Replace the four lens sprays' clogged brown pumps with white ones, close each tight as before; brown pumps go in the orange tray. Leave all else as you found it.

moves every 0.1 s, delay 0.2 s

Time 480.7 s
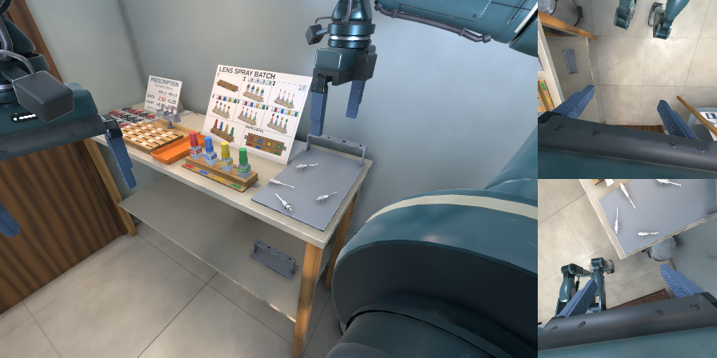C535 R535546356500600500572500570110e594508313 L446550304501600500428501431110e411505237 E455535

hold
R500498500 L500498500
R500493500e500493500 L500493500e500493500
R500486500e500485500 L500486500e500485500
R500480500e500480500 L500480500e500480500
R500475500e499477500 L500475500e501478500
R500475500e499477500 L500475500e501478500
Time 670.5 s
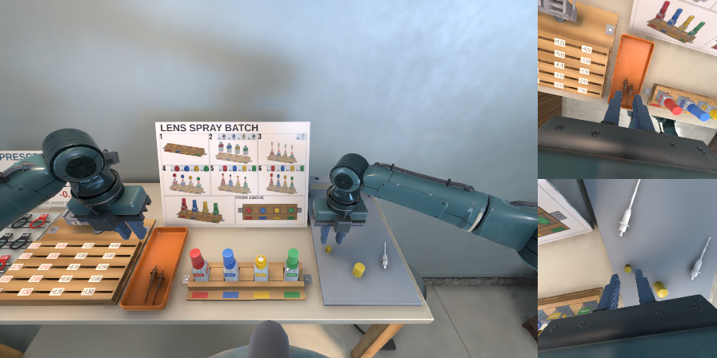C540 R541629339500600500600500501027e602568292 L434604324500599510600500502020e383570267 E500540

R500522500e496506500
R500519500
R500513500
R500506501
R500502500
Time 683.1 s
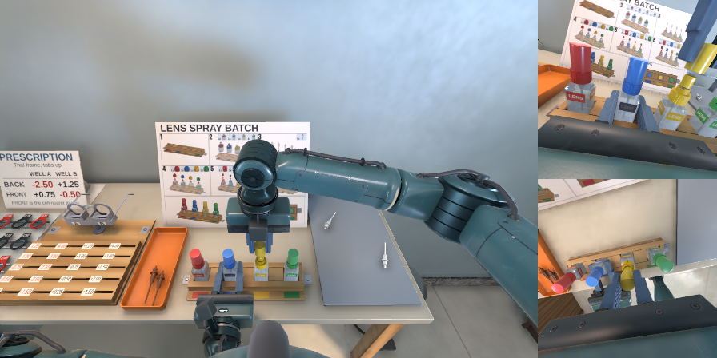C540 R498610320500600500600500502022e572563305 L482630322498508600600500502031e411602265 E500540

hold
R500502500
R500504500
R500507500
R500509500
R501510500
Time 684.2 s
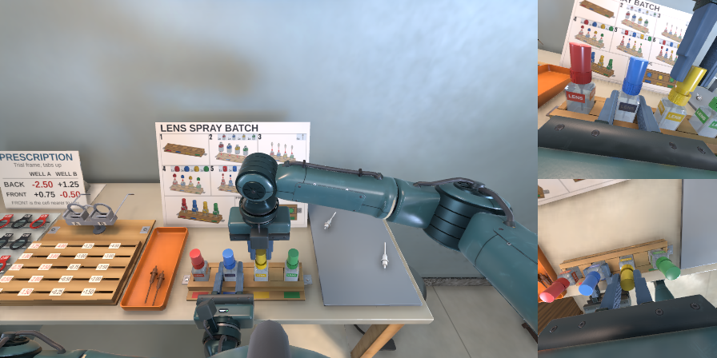C540 R498616320500600500600500502022e572566304 L482630322498508600600500502031e411602265 E500540

hold
R500502499
R500504500
R500505500
R500506500
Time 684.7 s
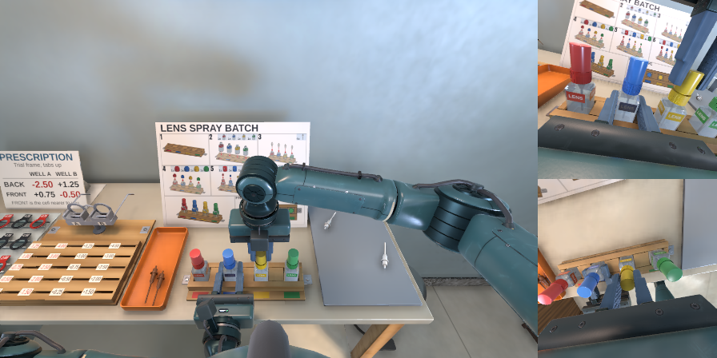C540 R498617320500600500600500502022e572567304 L482630322498508600600500502031e411602265 E500540

hold
R501506500
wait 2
R501503500
R501501500500501499512
R500500500
R500500500500500500500
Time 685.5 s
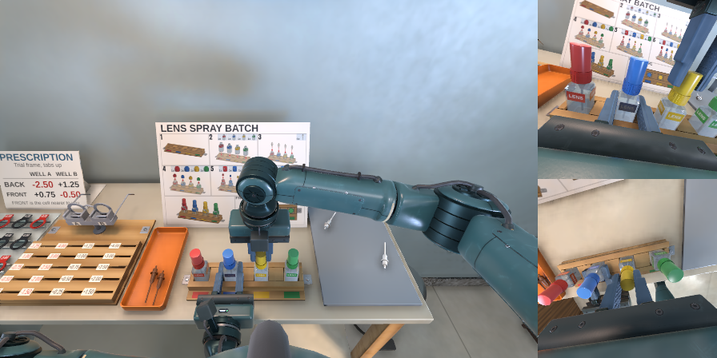C540 R498617320500600500600500502022e572567304 L482630322498508600600500502031e411602266 E500540

R500499500
hold
R500494500
R500488500
R498479500
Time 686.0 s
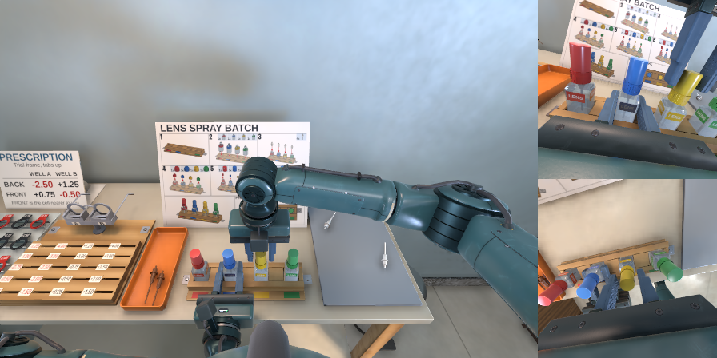C540 R498617320500600500600500501034e572566304 L482630322498508600600500502031e411602265 E500540

R495473500500500500503
R487477500
R478486500
R470495500
R468502499
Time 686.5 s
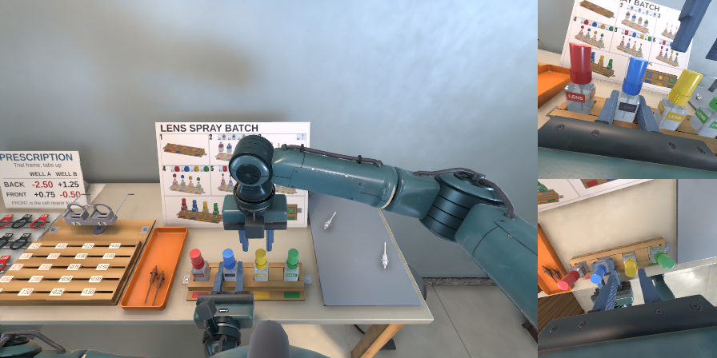C540 R493606320500600500600500501037e566561306 L482630322498508600600501502031e411602265 E500540

R474503499e476496501
R484502500
R493501500
R498501500
hold
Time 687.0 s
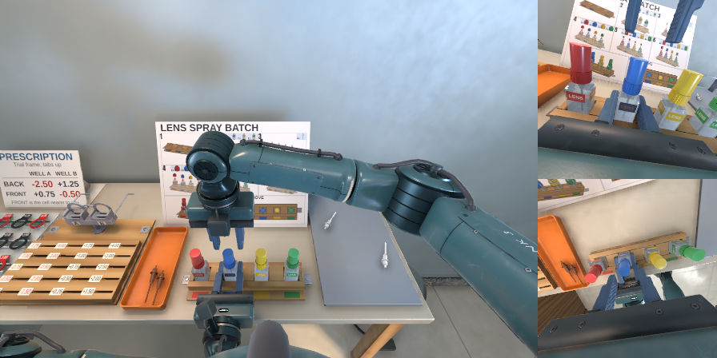C540 R481606319501600500600499501037e555560307 L482629322498508600600500502031e411602265 E500540

hold
hold
R500505500
R499511501
R499519501
R499523500
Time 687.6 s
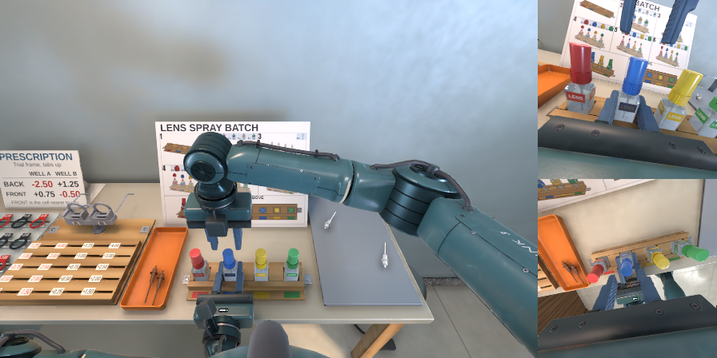C540 R480608319500600500600500501037e555561306 L482629322498508600600501502031e411602265 E500540

R500520500
R500514501
R501507500
R500502500
R500500500
